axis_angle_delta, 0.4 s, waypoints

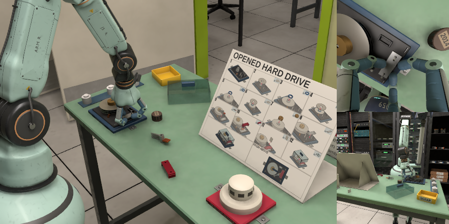R 344 -28 21, 12 16 -98, -34 -92 -19, 25, tips 0 -23 133, 17 10 131, -16 10 131. Base. Camera -558 -813 748, 71 48 -51, 53 -85 -6

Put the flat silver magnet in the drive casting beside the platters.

position: 0.0 0.0 1.0; rotation: -0.80 0.59 0.08 0.4; gripper: 3.6; thumb: 0.0 -0.4 0.0; index: 0.5 0.3 0.2; middle: -0.7 0.3 0.2
